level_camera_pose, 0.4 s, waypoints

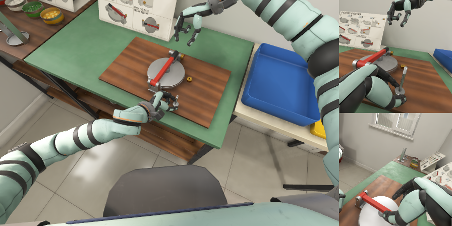R 50 320 420, -24 89 -40, -89 -4 45, 18, tips 13 18 104, 13 60 105, 5 37 61. L 26 460 259, 77 63 9, 10 1 -99, 8, tips 13 -25 104, 13 -54 105, 5 -37 60. Base. Head -5 54. Camera 503, 1 90 43, 100 -1 0
R513580355476589460411496545018t500500500i500500500m500500500 L507615315577563509510501401008t500500500i500500500m500500500 B500500500 E500500

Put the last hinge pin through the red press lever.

R512580355476589460411496545018t500500501m500500501 L499598320548587506495510401000t502485495i502514495m500500496 E500499
